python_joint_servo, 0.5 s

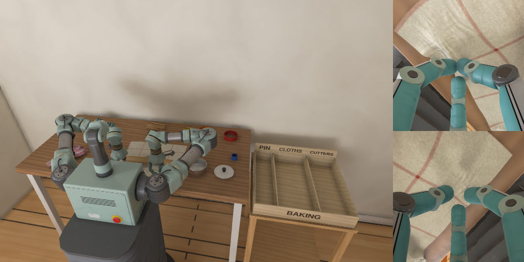R joints 99 32 -91 134 -116 106 70, 340 -109 895, 0 0 -100, -100 4 0, 15, tips 0 -15 146, 11 10 146, -15 9 146. L joints 105 34 -99 133 -111 97 67, 348 117 893, 0 0 -100, 100 -2 0, 7, tips 0 6 145, 5 -7 146, -18 -10 144. Torso joints 267. Base. Camera -666 -520 1880, 82 15 -55, 17 -99 -2
right.servo_j([1.727, 0.566, -1.593, 2.339, -2.020, 1.848, 1.220])
right.gripper.move(0.015)
right.move_thumb(0.000, -0.015, 0.146)
right.move_index(0.011, 0.010, 0.146)
right.move_middle(-0.015, 0.009, 0.146)
left.servo_j([1.836, 0.587, -1.733, 2.325, -1.938, 1.693, 1.172])
left.gripper.move(0.007)
left.move_thumb(0.000, 0.006, 0.145)
left.move_index(0.005, -0.007, 0.146)
left.move_middle(-0.018, -0.010, 0.144)
torso.move(0.267)
base.move(0.000, 0.000, 0.000)

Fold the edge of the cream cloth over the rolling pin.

right.servo_j([1.713, 0.627, -1.580, 2.381, -2.031, 1.867, 1.329])
right.gripper.move(0.067)
right.move_thumb(0.000, -0.042, 0.146)
right.move_index(0.036, 0.022, 0.147)
right.move_middle(-0.036, 0.021, 0.146)
left.servo_j([1.821, 0.640, -1.716, 2.376, -1.957, 1.719, 1.356])
left.gripper.move(0.069)
left.move_thumb(0.000, 0.043, 0.146)
left.move_index(0.037, -0.022, 0.147)
left.move_middle(-0.036, -0.021, 0.146)
